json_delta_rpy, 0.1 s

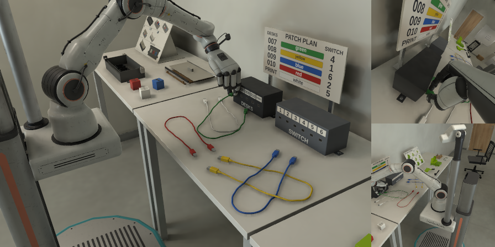R 742 60 64, 10 -2 -99, 5 -100 3, 0, tips 21 51 176, 26 80 178, 9 64 89, -15 61 79, -31 59 72. Base. Camera -31 -1128 663, 36 81 -47, 89 -44 -7

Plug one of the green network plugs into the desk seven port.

{"arm": {"position": {"x": 1.8, "y": 0.4, "z": -0.1}, "rotation": {"roll": -0.1, "pitch": 0.1, "yaw": -1.4}}}
